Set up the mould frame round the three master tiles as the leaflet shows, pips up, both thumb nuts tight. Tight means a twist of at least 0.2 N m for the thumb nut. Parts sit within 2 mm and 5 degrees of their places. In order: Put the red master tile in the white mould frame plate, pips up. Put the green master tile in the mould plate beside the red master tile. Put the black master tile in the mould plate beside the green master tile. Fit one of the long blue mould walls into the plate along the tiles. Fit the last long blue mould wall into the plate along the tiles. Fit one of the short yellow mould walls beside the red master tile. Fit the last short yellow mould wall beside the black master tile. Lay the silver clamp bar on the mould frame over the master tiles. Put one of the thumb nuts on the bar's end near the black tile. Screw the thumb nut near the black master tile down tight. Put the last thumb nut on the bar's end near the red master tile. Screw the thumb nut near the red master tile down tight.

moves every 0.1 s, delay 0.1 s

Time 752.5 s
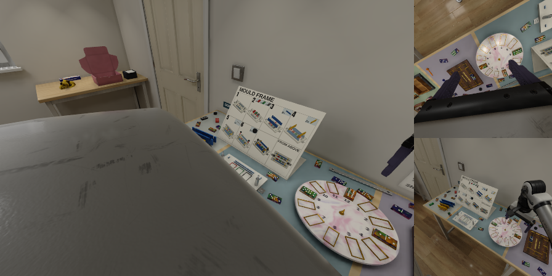C536 R602567296500600499451500587110e592540212 E561536

hold
E491501
E468503
E434507
E401510
E375513
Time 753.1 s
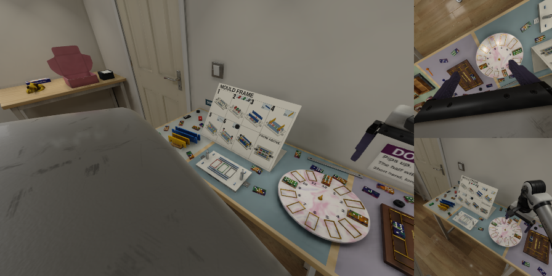C537 R590567311500600499438500578110e594540227 E552536

E363514
E365514
E383513
E413510
hold
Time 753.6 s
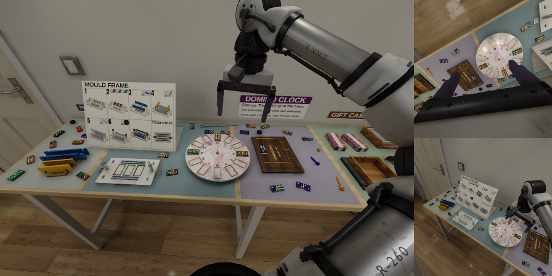C541 R519565349500600500402500522110e574538285 E513541

hold
hold
hold
hold
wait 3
B500502500
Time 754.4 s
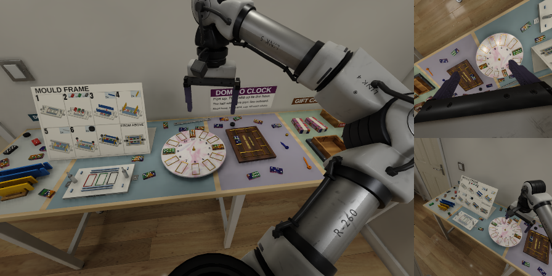C542 R504565350500600500401500510110e567538294 E506541

B500505501
B500509501
B500513502
B499516502
B499519502
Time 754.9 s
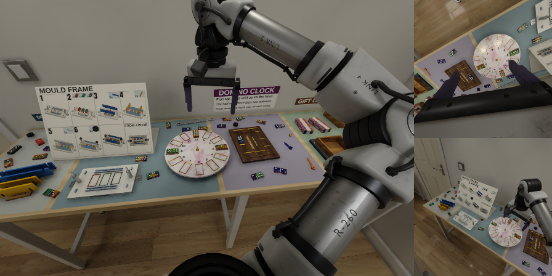C542 R504565350500600500401500510110e568538294 E506541

B499522502
B500525503
B500527504
B499530504
B499533504
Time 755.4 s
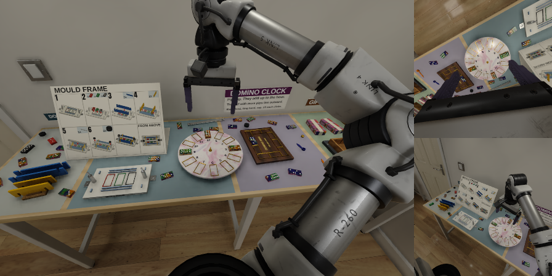C542 R504565350500600500401500510110e569538293 E506541

B499535504
B499537505
B499539505
B499541505
B499543505
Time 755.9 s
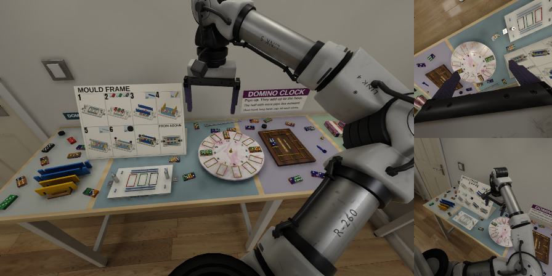C542 R504565350500600500401500510110e569538294 E506541

B499544505
B499545506
B499545506
B498546506
B498546505
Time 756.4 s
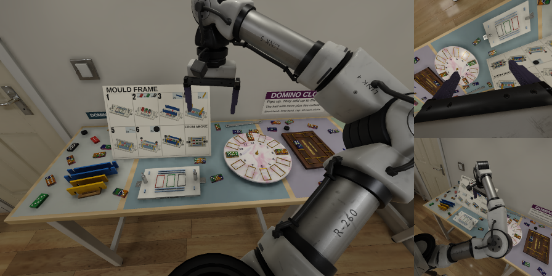C542 R504565350500600500401500510110e570538293 E506541

B499546505
B499546506
B499546506
B499545506
B499544505
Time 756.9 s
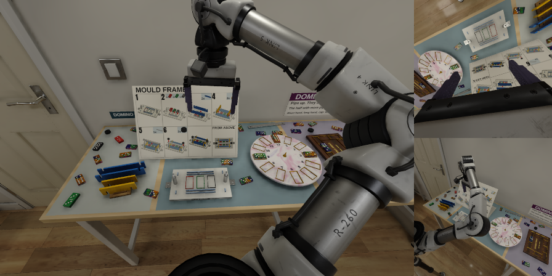C542 R504565350500600500401500510110e570538293 E506541

B499542505
B499541505
B499539505
B499537505
B499535504
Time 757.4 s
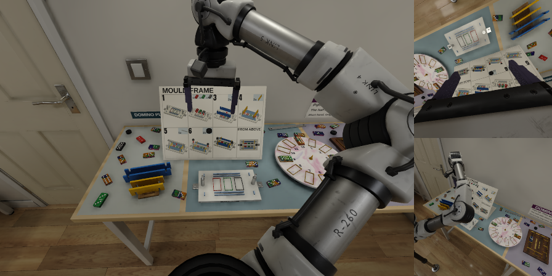C542 R504565350500600500401500510110e569538293 E506541

B499533504
B499530504
B499527504
B499524503
B499522502
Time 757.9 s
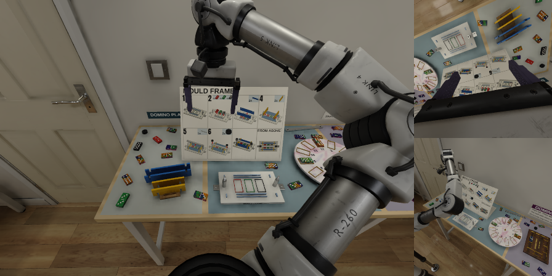C542 R504565350500600500401500510110e568538294 E506541

B500519502
B500516502
B500512502
B500508501
B500505501
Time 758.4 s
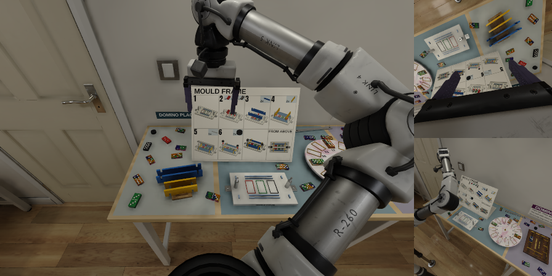C542 R504565350500600500401500510110e567538294 E506541

hold
hold
hold
R498503502500503500500
R494506506500508500492
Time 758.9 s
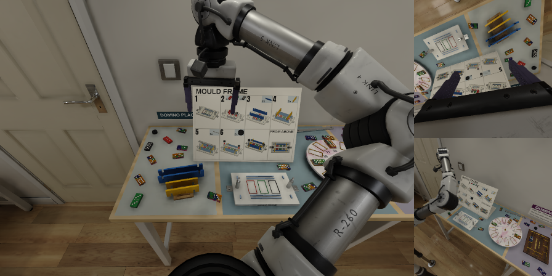C542 R504565350500600500401500510110e567538294 E506541

R488512511500515500500
R482517516500522500483
R478522520500528500500e486506521
R475525523500532500482e484509525
R474527524500534501500e483513527
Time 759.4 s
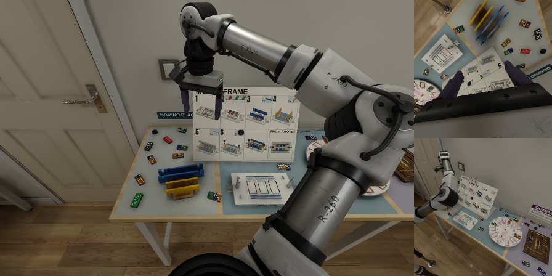C542 R495575359501600499414501552085e560539302 E506541

R474526524501535500491e482514526
R473526524501534500500
R473526524500534500492
R474526524501534501500e478510522
R474526524501534501491e479519524
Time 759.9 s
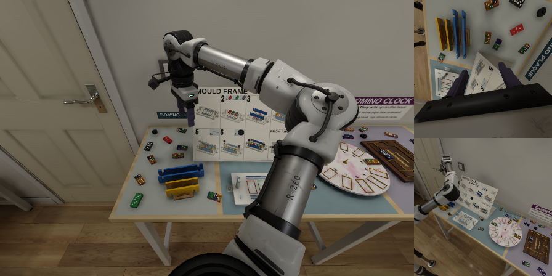C542 R482588370501600499456501590068e551543313 E506541

R474527524500534500500
R474527524500534500492
R474526524501534500500
R474525524501534500492
R474526524501534500500
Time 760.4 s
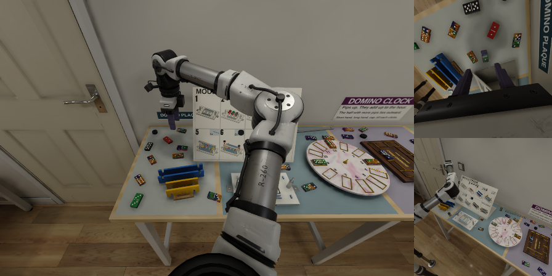C542 R468602383500600499517500599044e537550324 E506541

R474527524501534501492
R475531522500532501500
R478534520500529500500
R486537513501518500500
R494536505501507500500
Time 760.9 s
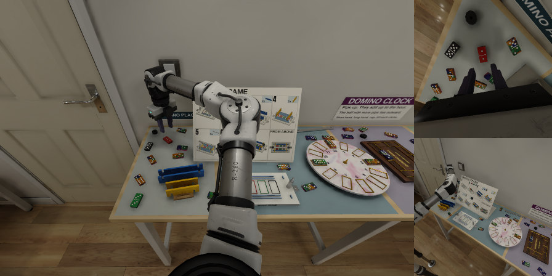C542 R456618395500600499567500574035e521557331 E506541

R500528501
R500518500
R500508500
hold
hold
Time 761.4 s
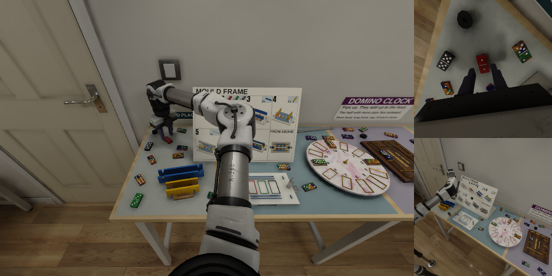C542 R455629395500600500569500572035e520563333 E506541

hold
hold
R500502502500501500500
R499505503
R499510503
R500512502
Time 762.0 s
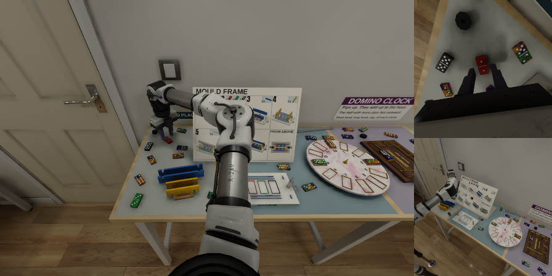C542 R455631396500600500570500572035e519565334 E506541

R500511501
R500508500
hold
hold
R500500500500500501465
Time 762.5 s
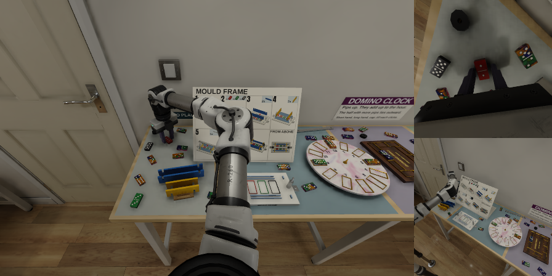C542 R455635396500600500570500572035e519566334 E506541

hold
R500500500500500500500
hold
hold
hold
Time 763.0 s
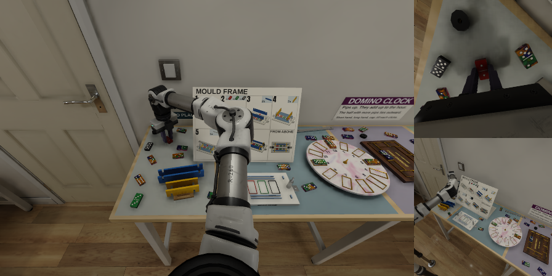C542 R455635396500600500570500572023e519566334 E506541

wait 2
R500495500
R500488500
R500478500
R500470499
R502460497500501500500
R504456491500502500500
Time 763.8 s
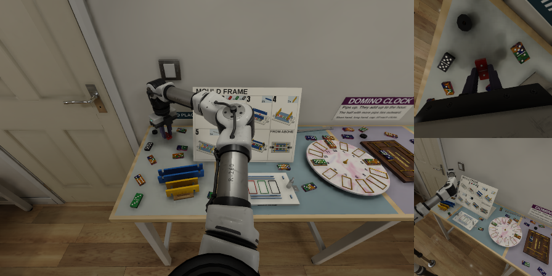C542 R455626396500600500570500572023e519562333 E506541

R511465476500505500500
R519480462500509500500
R526490455499511500500e546488481
R528493454499511500500e547496480
R531495456499511500500e546499478
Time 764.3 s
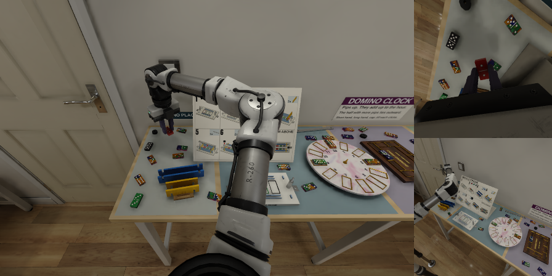C542 R462611382500600501577499563023e533551326 E506541

R535496458499511500500e546506477
R538498461499511500500e545506474
R541500465499511500500e543501469
R544501468499511500500
R546502471499511500500
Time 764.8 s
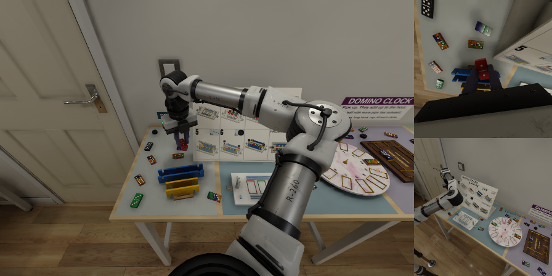C542 R481609361500600501588500547023e557552312 E506541

R548503475499511500500
R550504477499511500500
R550505479500511500500
R550505480500511500500
R550504480499511500500
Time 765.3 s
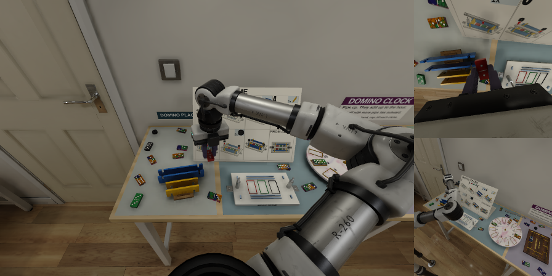C542 R506611347499600501596500528023e576552290 E506541

R550503480499511499500
R550503479500511499500
R549503478500511500500
R543502479500509500500
R535502483499507499500
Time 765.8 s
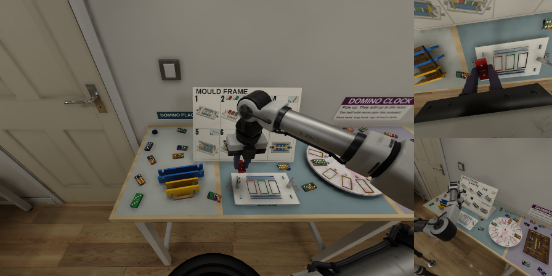C542 R532612336499600501600501508023e588554265 E506541

R521505490499505499500
R508508496
R501507499
hold
hold
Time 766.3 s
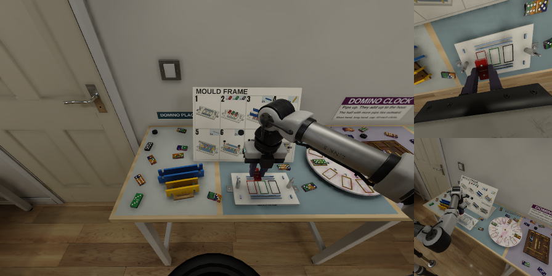C542 R542615331500600500600500500023e590556255 E506541

hold
hold
R500502500501500501500
R499506500502500503500
R499513499504500506500e506521488
R498519498505500508500
